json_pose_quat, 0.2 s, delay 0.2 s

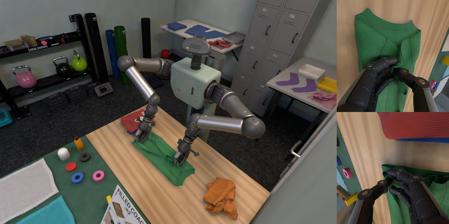R 512 -55 832, 53 1 -85, -85 5 -52, 0, tips 0 -10 145, 23 -1 144, 0 7 148, -23 -2 144. L 460 244 841, 50 -1 -87, 87 -3 50, 0, tips 0 10 144, 23 1 144, 0 -8 148, -23 3 144. Base. Camera 994 647 1824, -55 -51 -66, -70 71 3
{"right": {"position": [0.512, -0.055, 0.832], "rotation": [0.200, -0.664, 0.696, -0.186], "gripper": 0.000, "thumb": [0.000, -0.010, 0.145], "index": [0.023, -0.001, 0.144], "middle": [0.000, 0.007, 0.148], "ring": [-0.023, -0.002, 0.144]}, "left": {"position": [0.460, 0.244, 0.841], "rotation": [0.184, 0.693, 0.672, 0.182], "gripper": 0.000, "thumb": [0.000, 0.010, 0.144], "index": [0.023, 0.001, 0.144], "middle": [0.000, -0.008, 0.148], "ring": [-0.023, 0.003, 0.144]}, "base": [0.000, 0.000, 0.000]}

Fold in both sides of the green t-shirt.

{"right": {"position": [0.498, -0.055, 0.832], "rotation": [0.195, -0.665, 0.696, -0.189], "thumb": [0.000, 0.001, 0.139], "index": [0.023, -0.002, 0.143], "middle": [0.000, -0.003, 0.144]}, "left": {"position": [0.445, 0.244, 0.840], "rotation": [0.149, 0.702, 0.681, 0.145], "thumb": [0.000, 0.002, 0.140], "middle": [0.000, 0.003, 0.144], "ring": [-0.023, 0.004, 0.144]}}
